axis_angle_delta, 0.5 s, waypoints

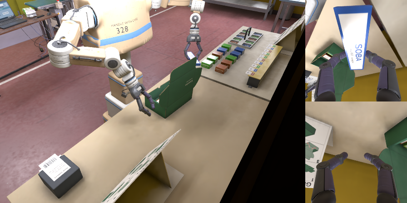R 506 -257 156, 56 18 -81, -43 90 -10, 42, tips 0 -30 146, 0 29 147. L 357 293 167, 24 -27 -93, 58 81 -9, 44, tips 0 30 146, 0 -31 147. Base. Camera 1033 -792 831, -53 55 -64, 72 69 -1

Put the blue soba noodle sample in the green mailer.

right position: 0.0 -0.1 0.0; gripper: 4.2; thumb: 0.0 0.0 0.0; index: 0.0 0.0 0.0
left position: 2.9 -19.7 -2.2; rotation: 0.09 -0.06 -0.99 29.3; gripper: 2.9; thumb: 0.0 -1.9 -0.5; index: 0.0 2.6 -0.8
base: 0.0 0.0 0.0
